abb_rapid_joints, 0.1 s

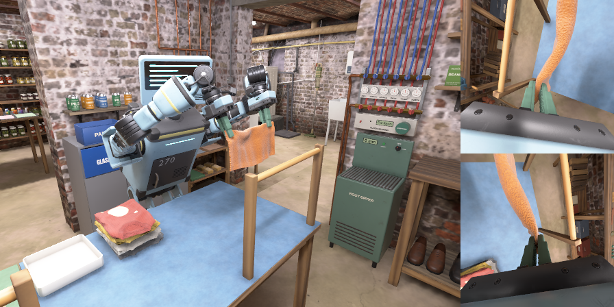R joints 143 17 -70 64 86 -102 -45, 619 -106 1250, 42 14 -90, 91 2 42, 5. L joints 149 20 -81 66 95 -96 -42, 615 111 1250, 42 -13 -90, -91 -2 -42, 11. Torso joints 387. Base. Camera 1246 -726 1478, -67 67 -32, 71 71 1
T_ROB_R: MoveAbsJ [142.6,17.0,-69.7,63.6,85.9,-101.8,-44.9], vmax, fine, tool0;
T_ROB_R: g_MoveTo 5.3;
T_ROB_L: MoveAbsJ [148.6,19.7,-81.3,65.7,95.4,-95.7,-41.8], vmax, fine, tool0;
T_ROB_L: g_MoveTo 10.6;
Set_torso [386.9];
Set_base [0.0,0.0,0.0];

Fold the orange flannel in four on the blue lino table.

T_ROB_R: MoveAbsJ [142.3,17.0,-69.7,63.8,85.9,-101.6,-44.9], vmax, fine, tool0;
T_ROB_R: g_MoveTo 0.0;
T_ROB_L: MoveAbsJ [148.8,20.3,-81.9,66.7,95.7,-95.3,-41.2], vmax, fine, tool0;
T_ROB_L: g_MoveTo 6.6;
Set_base [-0.1,0.0,0.0];
